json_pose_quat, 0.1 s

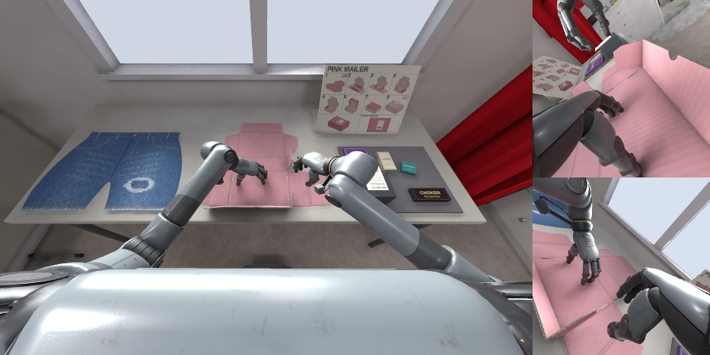R 450 -131 138, 6 11 -99, 89 45 11, 46, tips 17 16 123, 26 78 125, 6 78 125, -15 78 121. L 497 65 17, 1 -1 -100, -15 99 -2, 91, tips 16 8 123, 28 -98 125, 6 -101 123, -17 -99 121. Base. Camera 115 -1 666, 53 0 -85, 0 -100 0
{"right": {"position": [0.450, -0.131, 0.138], "rotation": [0.003, -0.522, -0.851, -0.066], "gripper": 0.046, "thumb": [0.017, 0.016, 0.123], "index": [0.026, 0.078, 0.125], "middle": [0.006, 0.078, 0.125], "ring": [-0.015, 0.078, 0.121]}, "left": {"position": [0.497, 0.065, 0.017], "rotation": [0.006, -0.074, 0.997, -0.008], "gripper": 0.091, "thumb": [0.016, 0.008, 0.123], "index": [0.028, -0.098, 0.125], "middle": [0.006, -0.101, 0.123], "ring": [-0.017, -0.099, 0.121]}, "base": [0.000, 0.000, 0.000]}

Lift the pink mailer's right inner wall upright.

{"right": {"position": [0.445, -0.166, 0.133], "rotation": [-0.037, -0.469, -0.879, -0.077], "thumb": [0.017, 0.015, 0.123], "ring": [-0.015, 0.079, 0.121]}, "left": {"position": [0.494, 0.068, 0.001], "rotation": [-0.003, -0.074, 0.997, -0.003], "gripper": 0.087, "thumb": [0.017, 0.005, 0.124], "middle": [0.006, -0.099, 0.125]}}
